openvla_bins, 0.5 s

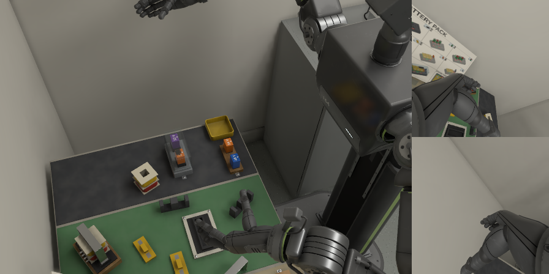R -133 -299 1009, -67 70 -24, -64 -39 66, 81, tips 13 -10 103, 18 89 104, 3 90 105, -11 90 102, -24 88 86. L 30 136 794, -43 -57 70, 82 -57 4, 81, tips 13 10 103, 18 -89 104, 3 -89 105, -11 -90 102, -24 -88 86. Base. Camera 1048, -1 -62 -78

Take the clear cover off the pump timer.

135 127 124 128 127 129 255 128 128 128 128 128 128 128 128 128 128 128 128 128 128 128 135 128 126 128 127 129 255 128 128 128 128 128 128 128 128 128 128 128 128 128 128 128 66 158 128
